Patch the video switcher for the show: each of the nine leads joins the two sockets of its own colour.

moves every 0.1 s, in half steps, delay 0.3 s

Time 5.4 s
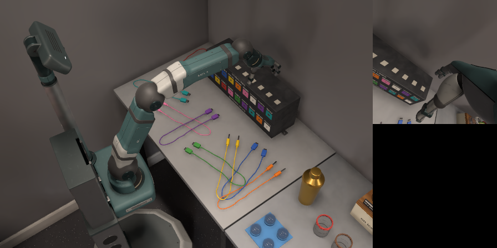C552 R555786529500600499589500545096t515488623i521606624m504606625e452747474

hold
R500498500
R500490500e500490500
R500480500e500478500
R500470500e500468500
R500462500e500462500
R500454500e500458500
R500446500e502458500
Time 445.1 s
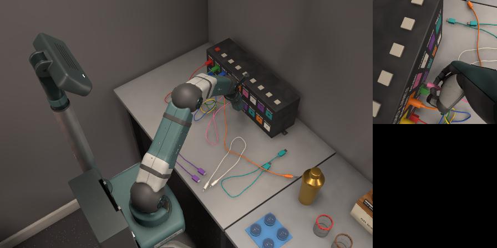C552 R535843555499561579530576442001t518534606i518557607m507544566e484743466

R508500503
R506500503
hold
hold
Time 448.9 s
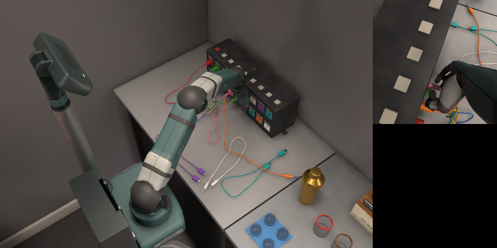C552 R540843558499564577528574439012t517528606i517567608m507544571e487748468

R450462449500498500500
R451468457498496500500
R461480471
R479492487
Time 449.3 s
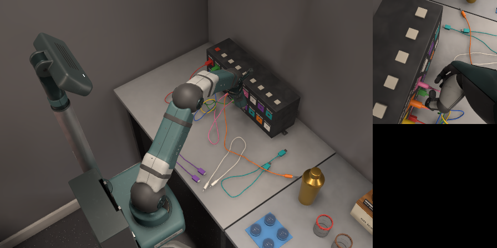C552 R533836549498564577528574439012t517528606i517566608m507543574e482736461

R492498497500498500500
hold
hold
hold
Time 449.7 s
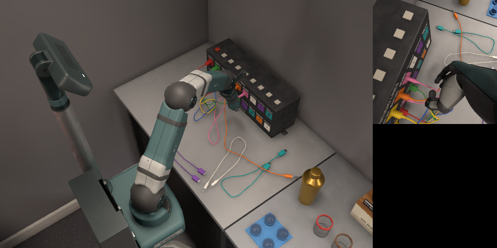C552 R528833545497564577529574439012t517528606i517566608m507544574e479732458

Rt501498504i499504506
Rt501487514i498516515
Rt501474518i497530517
Rt499470513i499534509
Rt499472504
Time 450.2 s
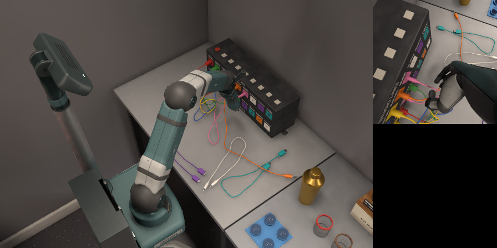C552 R528833545497564577529574440018t518525612i516571615m507544574e479732458

Rt497483499i501510498
hold
hold
R502498470499486494500t499509501i500495502
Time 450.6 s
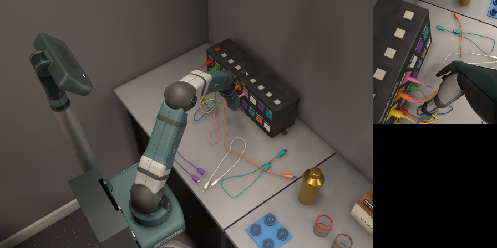C552 R528833545497564577529574439066t517493624i515604624m507544574e479732458

R506500438498468486500t500516501i500488502
R512512405497448475500t500515501
R515528385494430465500t500511500i500488500
R516534377489422458500t500512500i500490500
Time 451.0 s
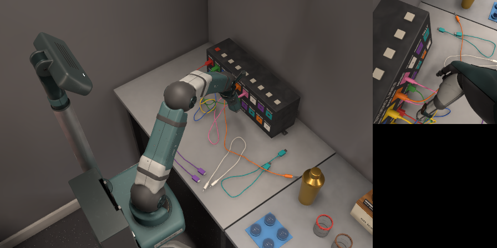C552 R528833541493565576536573442065t515493624i515603625m507544574e479730456

R516534375486422456500t500514500i500490500
R518534375482424453500t500513500i500489500
R520534380478428451500t500510500i500489500
R536532394472430450500t500509500i500489500
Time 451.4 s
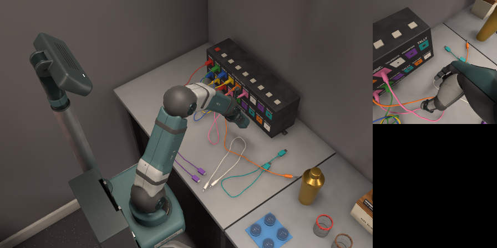C552 R530840513474575561582550473038t515512625i515586626m507544574e479722442

R558532411468432451500t500508500i500488500
R584534430462432451500t500503499i500493499
R602534443460434450500t502519494i503479494m500500498
R612534448456434450500t501505499i501492499m499500500
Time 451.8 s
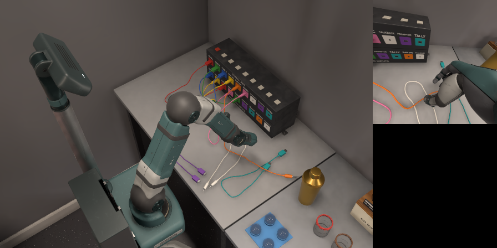C552 R538848490480593532598516515019t515524625i515572626m507544574e484721436

R612536448452434449500t502519494i503481494m500500498
R612538448448436449500t499499501i499501501m500500501
R605538449448440451500t499492502i498509502
R586530459455450458500m500500502
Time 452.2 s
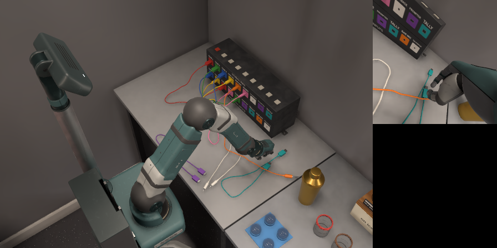C552 R562856477510599496580494560000t516535622i517557623m506544573e497729436

R562522470466464469500
R532512484480482483500
R513502494
Rt500499501
